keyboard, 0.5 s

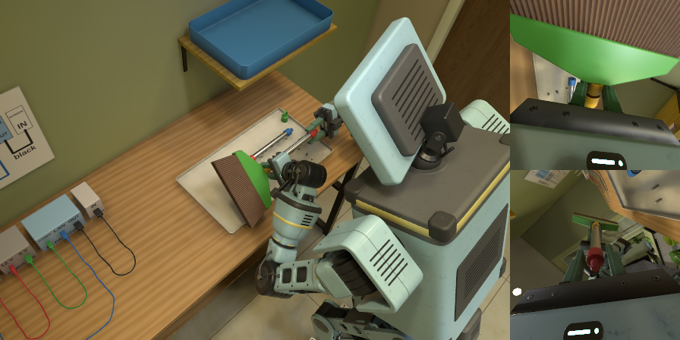R 256 1121 958, -72 -1 -70, 25 93 -27, 38. L 103 1122 809, -53 66 53, -47 -75 47, 26. Base. Camera 1285, 5 81 58, 100 -6 0

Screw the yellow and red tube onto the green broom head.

R> k17 l16 x18 L> x26
